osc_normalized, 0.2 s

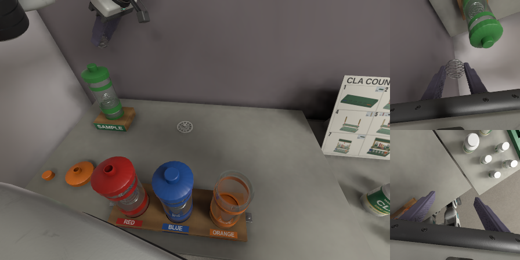R 368 -309 276, 0 0 -100, -50 -86 -1, 100. L 595 538 305, 0 70 -71, -100 0 0, 46. Base. Head 21 48. Camera 144 28 509, 63 24 -74, 36 -93 0

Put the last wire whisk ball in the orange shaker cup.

[0.000, 0.000, 0.000, 0.000, 0.000, 0.000, -0.56, -0.198, -0.227, 0.072, 0.000, 0.000, 0.000, 0.43, 0.000, 0.000, 0.000, 0.000, 0.000]
